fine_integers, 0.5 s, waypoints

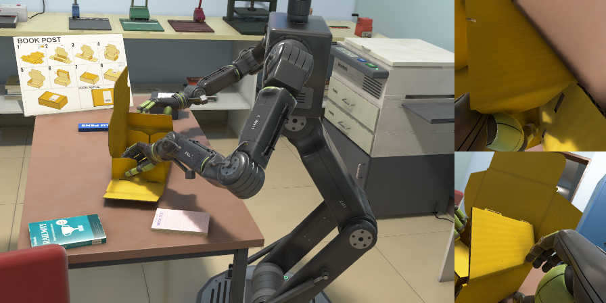R 462 -125 75, 37 58 -72, 66 38 65, 46, tips 15 17 124, 20 79 125, 4 77 125, -13 77 121, -28 79 109. L 474 130 17, 76 14 -63, -13 99 6, 0, tips 14 -45 122, 16 -57 125, 5 -55 124, -13 -50 121, -28 -54 109. Base. Camera 138 1577 762, 3 -91 -40, -100 -6 8
46238,-12466,7519,12725,25427,11318,4607,1502,1669,12418,2046,7875,12538,411,7678,12536,-1275,7714,12137,-2765,7909,10922,47399,12952,1728,-1180,22564,1423,0,1428,-4453,12157,1634,-5689,12482,458,-5453,12408,-1256,-5026,12071,-2774,-5401,10853,0,0,0

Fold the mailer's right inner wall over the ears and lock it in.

45749,-10716,8273,8312,24803,12487,4662,1507,1632,12425,2188,7820,12538,411,7749,12535,-1274,7784,12137,-2758,7901,10920,47397,13361,363,-1190,22241,1522,0,1996,-7259,10574,1990,-3810,11637,449,-4780,12038,-1212,-4849,11969,-2780,-5405,10852,0,1,-1
